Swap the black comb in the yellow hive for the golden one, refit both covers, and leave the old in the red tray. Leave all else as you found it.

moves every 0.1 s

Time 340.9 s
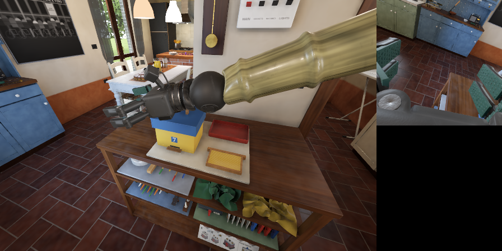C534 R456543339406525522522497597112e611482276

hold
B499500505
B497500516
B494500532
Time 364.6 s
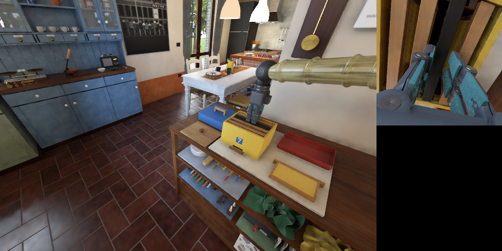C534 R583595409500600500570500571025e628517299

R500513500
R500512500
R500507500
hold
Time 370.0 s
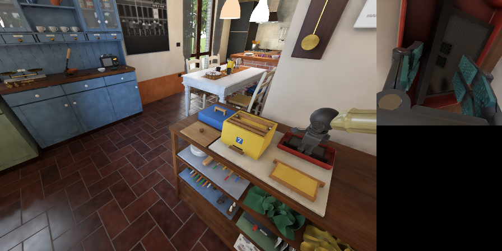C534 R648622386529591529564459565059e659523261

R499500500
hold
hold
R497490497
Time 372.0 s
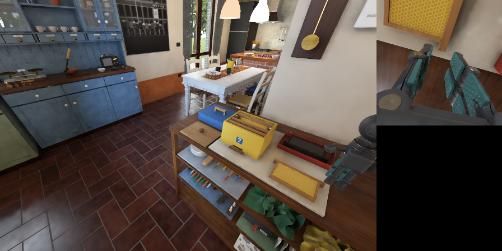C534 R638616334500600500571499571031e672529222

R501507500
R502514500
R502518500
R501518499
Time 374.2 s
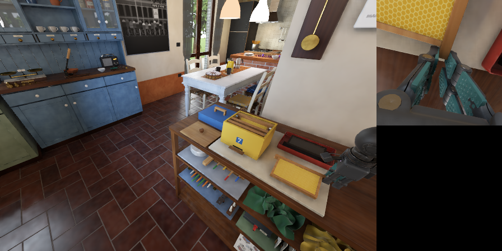C534 R640619337518596521563472572013e673531218

R504475513522491483500
R505477515523490483500
R506479515523489484500
R508482515523488485500
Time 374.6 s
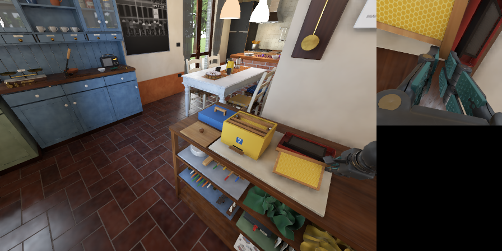C534 R642609343534576555541435565013e675536208

R509484514524487486500
R508487510526488488500
R508490506526489489500
R507493502526490490500
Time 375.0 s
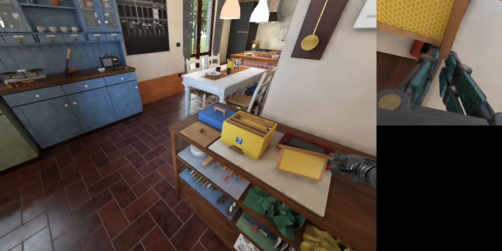C534 R645604347533544583517410541013e678555194

R506496498525492491500
R504498495523494492500
R503499493521495493500
R502502493518496494500
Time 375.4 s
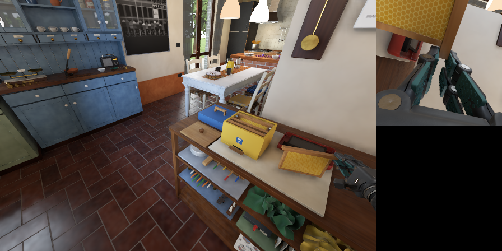C534 R647603345528511595503401511013e678575182

R502504493514497495500
R501504495509498497500
hold
R499500500501500500500
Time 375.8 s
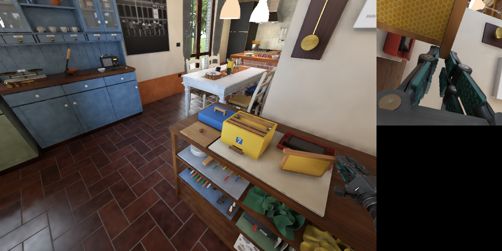C534 R647605343526500597499400500013e677580179

hold
hold
R500501500
R500503500
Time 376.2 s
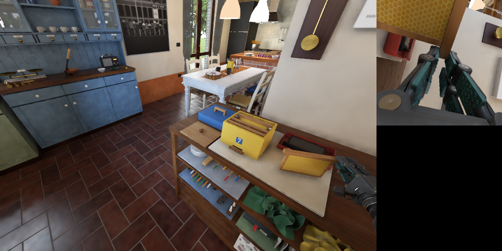C534 R647605343526500597499400500013e677579179

R499504500
R499504500
R499505500
R500505500
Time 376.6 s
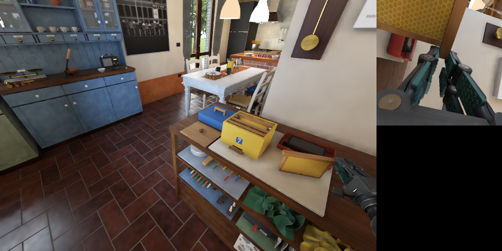C534 R647607343526499597499400499013e678579180

R499499500
hold
hold
R500499500
hold
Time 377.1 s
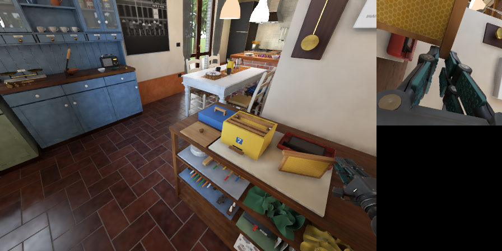C534 R647607343526500597499400500013e678579180

hold
R499500500500500500527
hold
hold
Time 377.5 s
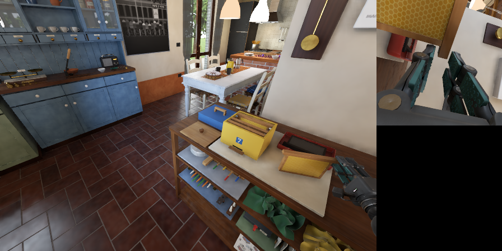C534 R647607343526500597499400500036e678579180

hold
hold
hold
hold
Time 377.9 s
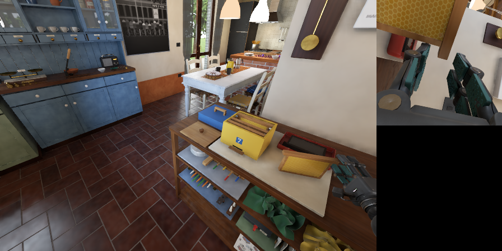C534 R647607343526500597499400500040e678579180

hold
hold
R507498495
R514496490498500501500
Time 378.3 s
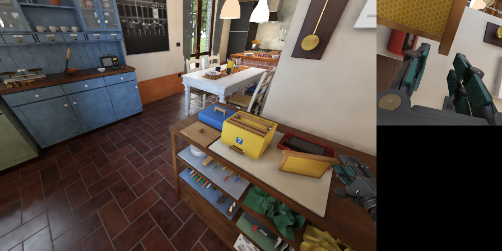C534 R648607342526500597499400500040e677581177

R512491491494500502500
R506485496489500503500
R501483499487500503500
R497481500486500503500
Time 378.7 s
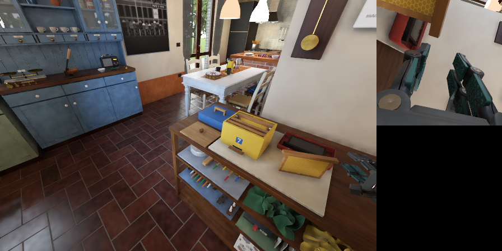C534 R652600340526516595504401516040e674587170

R497480500486500504500
R498481500485499504500
R491486504481499505500
R479490508476500507500
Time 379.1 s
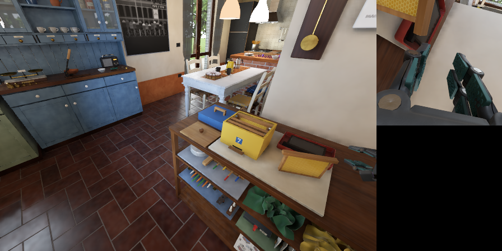C534 R649593341523542588511409540040e676580176

R468495513472500507500
R463498515470500507500e506438561
R461500515470500508500e502448565
R461503515471500508500e496451567
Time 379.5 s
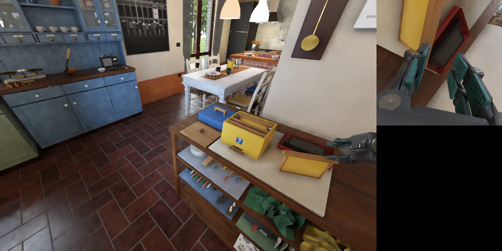C534 R634592347516577562520436574040e680555200

R464502514471500508500e490449567
R464501514470500508500e484450569
R462500515471500507500e480456569
R463499514472500507500
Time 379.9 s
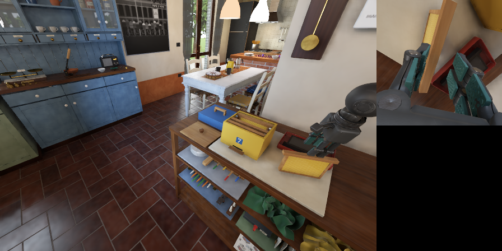C534 R618592354507597523525476594040e673534229

R469499512476500507500
R478500509483500505500
R487500505489500503500
R494500502
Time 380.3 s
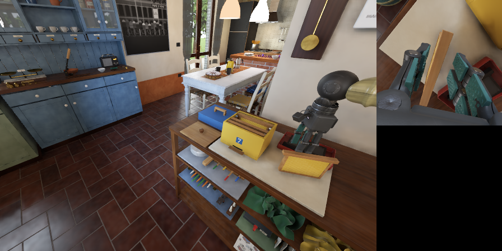C534 R610592357500600501526499597040e666527249

hold
hold
hold
hold
hold
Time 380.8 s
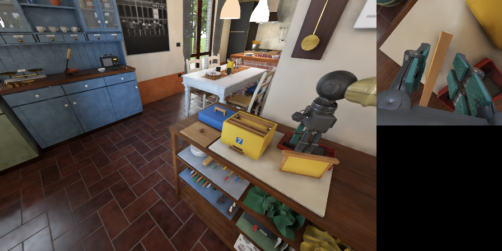C534 R609593357500600500526500597040e665526249

R501499499
hold
R500500500
hold
hold
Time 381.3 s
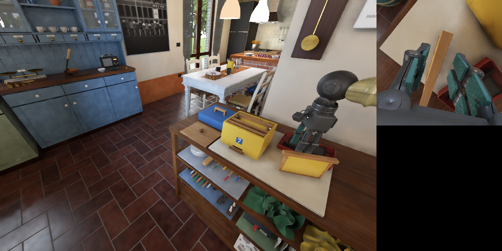C534 R610593357500600500526500597040e665527249

R500507501499501500492
R500515502
R500520502500501500500
R499519501500501500500
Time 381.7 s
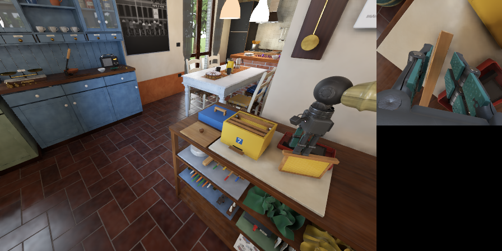C534 R610598357500600500527500596032e666528250

R499516501
R499513501
R499508500
hold
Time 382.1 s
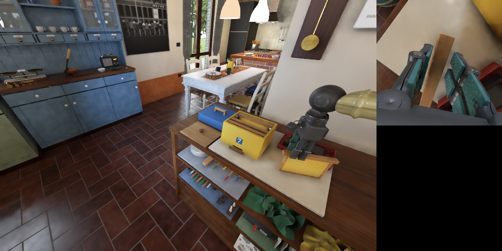C534 R610604358500600499527500596032e666530252

hold
R500500500500500500476
hold
hold
